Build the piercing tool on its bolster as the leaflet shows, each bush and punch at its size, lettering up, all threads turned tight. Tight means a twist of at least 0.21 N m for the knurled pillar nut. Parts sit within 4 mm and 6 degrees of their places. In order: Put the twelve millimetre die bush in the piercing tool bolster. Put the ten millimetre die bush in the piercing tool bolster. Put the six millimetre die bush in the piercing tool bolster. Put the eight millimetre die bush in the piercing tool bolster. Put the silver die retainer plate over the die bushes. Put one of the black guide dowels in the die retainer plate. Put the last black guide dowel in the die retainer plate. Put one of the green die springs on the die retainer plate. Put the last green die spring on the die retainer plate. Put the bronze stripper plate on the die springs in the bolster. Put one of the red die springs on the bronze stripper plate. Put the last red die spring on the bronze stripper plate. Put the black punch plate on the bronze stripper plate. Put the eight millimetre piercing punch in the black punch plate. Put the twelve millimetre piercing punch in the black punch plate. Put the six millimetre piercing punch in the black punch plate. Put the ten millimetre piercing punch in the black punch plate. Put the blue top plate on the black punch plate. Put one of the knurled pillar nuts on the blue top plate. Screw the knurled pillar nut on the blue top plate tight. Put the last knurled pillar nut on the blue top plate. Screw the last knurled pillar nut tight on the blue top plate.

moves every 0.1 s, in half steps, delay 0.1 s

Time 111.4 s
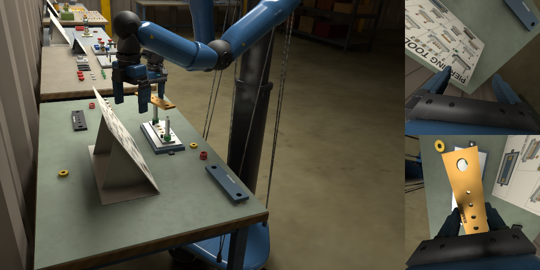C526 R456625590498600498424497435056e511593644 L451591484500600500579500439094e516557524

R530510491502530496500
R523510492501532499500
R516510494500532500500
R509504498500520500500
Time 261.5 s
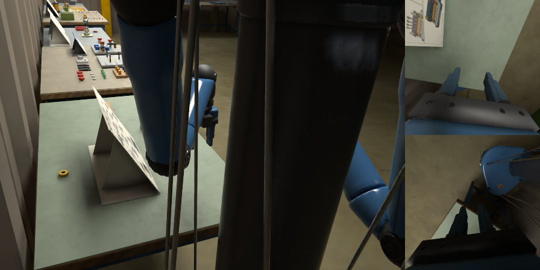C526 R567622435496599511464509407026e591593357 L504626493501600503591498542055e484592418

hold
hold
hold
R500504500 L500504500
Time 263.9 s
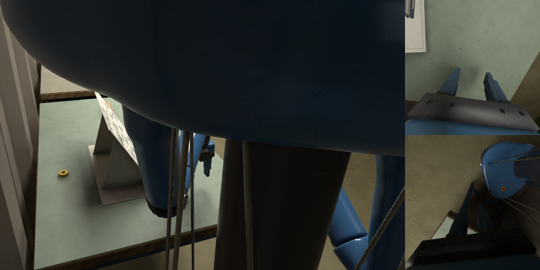C526 R566652435496599512464509407026e591623357 L504655493501600503591498542055e484622418

L503472506506492497500
L504452516513488496500
L503436524520484495500
L497422530524482491500
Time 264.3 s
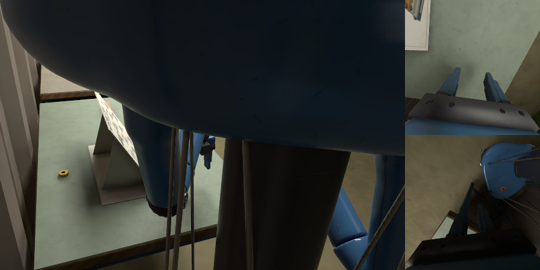C526 R566652435496599511464509407026e591623357 L504648495503599510587493548055e484621418

L489416532526482490500
L477414532527480491500
L468414533527480491500
L456414532527480491500
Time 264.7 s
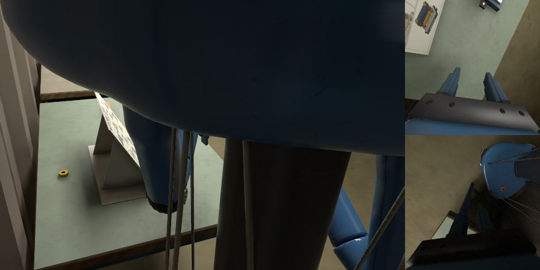C526 R566652435496599511464509407026e591623357 L501629502507595531578476557055e484621421

L446414530527480491500
L437416526527480494500
L430422524524480497500
L424428521520480498500
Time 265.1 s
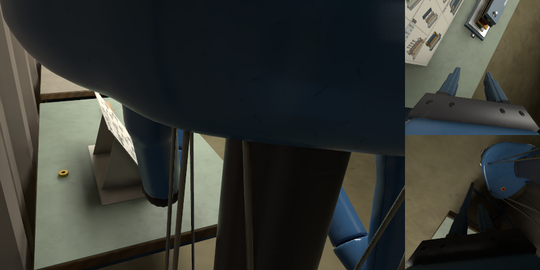C526 R566652435496599511464509407026e591623357 L488610509506586551567459562055e481619425

L417434519518480499500
L412440516518480502500
L408446512514480503500
L402454509511480503500
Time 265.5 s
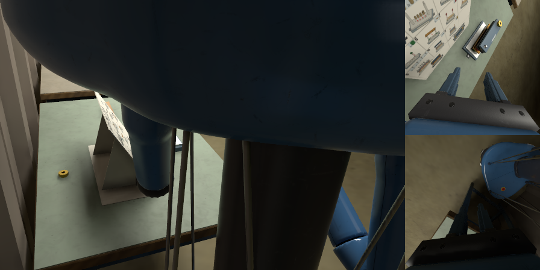C526 R566652435496599511464509407026e591623357 L469596513497578563558450565055e475617431

L399462506510480505500
L397470503507480505500
L394478500501480504500
L394488497497478503500
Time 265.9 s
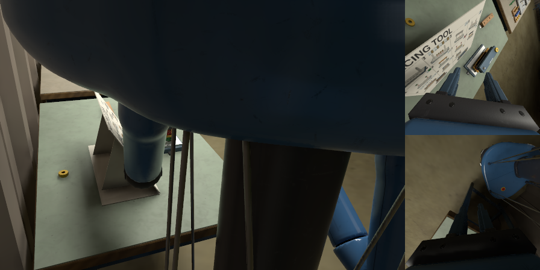C526 R566652435496599511464509407026e591623357 L446588514485574566549448570055e467614436

L394496494496478501500
L396510490493478498500
L396520487489478497500
L400532486485478492500
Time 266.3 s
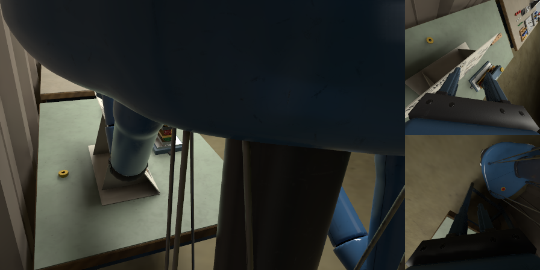C526 R566652435496599511464509407026e591623357 L423589512476577559536451579055e457611438

L406542486482476489500
L414554487481476488500
L424560486481478485500
L437566485478478482500
